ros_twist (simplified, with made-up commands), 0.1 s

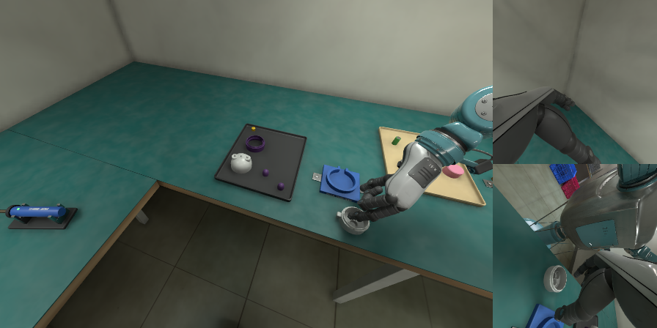R 448 -202 56, 23 40 -89, -86 52 1, 45, tips 15 6 125, 15 88 125, 6 44 74. L 531 153 432, 69 -45 -56, -57 -82 -4, 96, tips 15 12 123, 21 -106 124, 4 -106 125. Base. Camera 215 8 407, 66 7 -75, 10 -99 0

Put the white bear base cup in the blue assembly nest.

right_twist: {linear: {x: -0.035, y: -0.002, z: 0.001}, angular: {x: -0.03, y: 0.03, z: 0.59}}
right_gripper: {position: 0.044}
right_thumb: {thumb_x: 0.000, thumb_y: 0.000, thumb_z: 0.000}
right_index: {index_x: 0.000, index_y: 0.000, index_z: 0.000}
right_middle: {middle_x: 0.000, middle_y: 0.000, middle_z: 0.000}
left_twist: {linear: {x: 0.000, y: 0.000, z: 0.000}, angular: {x: 0.00, y: 0.00, z: 0.00}}
left_gripper: {position: 0.096}
left_thumb: {thumb_x: 0.000, thumb_y: 0.000, thumb_z: 0.000}
left_index: {index_x: 0.000, index_y: 0.000, index_z: 0.000}
left_middle: {middle_x: 0.000, middle_y: 0.000, middle_z: 0.000}
cmd_vel: {linear: {x: 0.000, y: 0.000}, angular: {z: 0.00}}
